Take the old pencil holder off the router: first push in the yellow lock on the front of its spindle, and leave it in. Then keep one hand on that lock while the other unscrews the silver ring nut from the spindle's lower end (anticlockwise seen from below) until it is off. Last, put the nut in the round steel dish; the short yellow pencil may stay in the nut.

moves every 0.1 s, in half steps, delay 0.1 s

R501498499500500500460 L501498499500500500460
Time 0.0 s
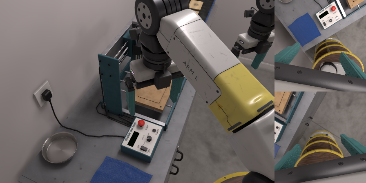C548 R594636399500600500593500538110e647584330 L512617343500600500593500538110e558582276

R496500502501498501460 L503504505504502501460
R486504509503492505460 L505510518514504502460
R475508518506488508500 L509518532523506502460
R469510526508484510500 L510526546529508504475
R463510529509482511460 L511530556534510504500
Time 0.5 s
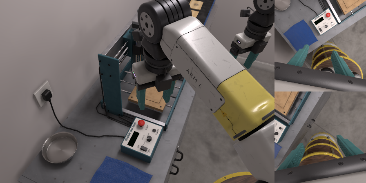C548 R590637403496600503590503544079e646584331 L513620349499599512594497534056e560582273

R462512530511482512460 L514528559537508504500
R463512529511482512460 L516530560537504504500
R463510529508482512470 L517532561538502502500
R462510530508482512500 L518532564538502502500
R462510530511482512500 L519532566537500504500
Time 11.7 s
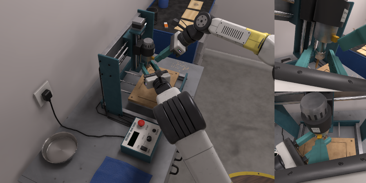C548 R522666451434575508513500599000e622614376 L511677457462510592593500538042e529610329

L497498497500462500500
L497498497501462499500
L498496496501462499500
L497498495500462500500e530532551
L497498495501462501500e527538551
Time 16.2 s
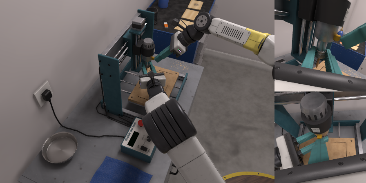C548 R522666451434575508513500599000e622614376 L512678457486511598599500514026e519613322

L509498502501536499500
L509498502501536499500
L509498502501534499500
L509500502503534500500e471546506
L507502501501530499500
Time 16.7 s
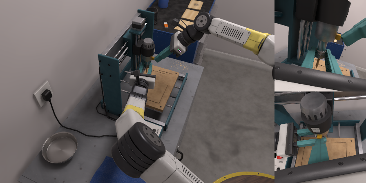C548 R522666451434575508513500599000e622614376 L513678457525511596597500475026e501628315

L507502501500516500500
L506502503500504500500
hold
hold
L506500503500500500512
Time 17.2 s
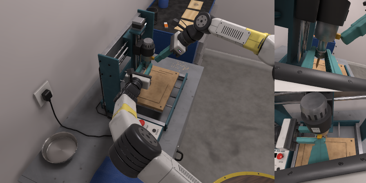C548 R522666451434575508513500599000e622614376 L513678457535510593594500465026e501629316

L504496501500500500516
hold
hold
hold
L501498499501498499500
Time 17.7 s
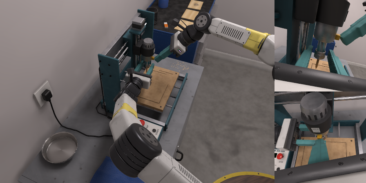C548 R522666451434575508513500599000e622614376 L514677457535511593594500465042e501629316

L500496500501486499500
L499496499500472500500
L500498497500466500500
L501500499500464500500
L497500500500462500500
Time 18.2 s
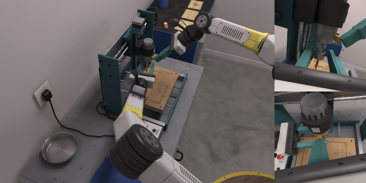C548 R522666451434575508513500599000e622614376 L513677457515510598599500485042e505623315

L493498499500462500500
L493498499500462500500
L494498497500460500500
L494498497500460500500
L494496497500460500500
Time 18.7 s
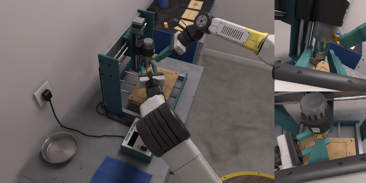C548 R522666451434575508513500599000e622614376 L512677457480510597598500520042e522612325

L494498497500460500500
L496496496500462500500
L496496496500462500500
L496496496500460500500
L496498496501460501500
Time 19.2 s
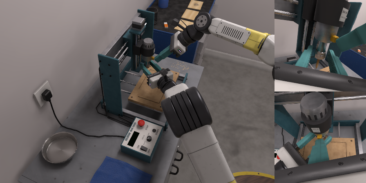C548 R522666451434575508513500599000e622614376 L511677457447511584585500553042e536611336

L498498496501462501500
L498498496501462499500
L497496495501462499500
L497498495500462500500
L497498495500462500500
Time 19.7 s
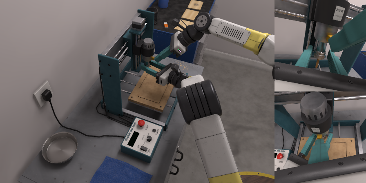C548 R522666451434575508513500599000e622614376 L510677456421511560560500580042e546618348

L500498494501462501500
L500498494501462501500
L500498494500462500500
L498498493500462500500
L498498493501464501500
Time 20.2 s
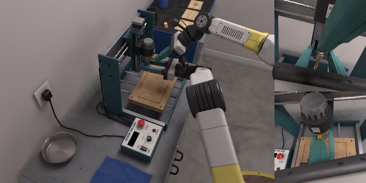C548 R522666451434575508513500599000e622614376 L510677455404511527528500596042e556632361

L498498493501464501472
L498498493500464500500
L500498494500466500500
L501498493501476501500
hold
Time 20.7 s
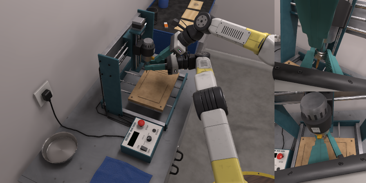C548 R522666451434575508513501599000e622614375 L509677454401511494494500600028e568654372

L498498496
L498498496500500500500
L498498496500500500490
hold
L499498499500508500500
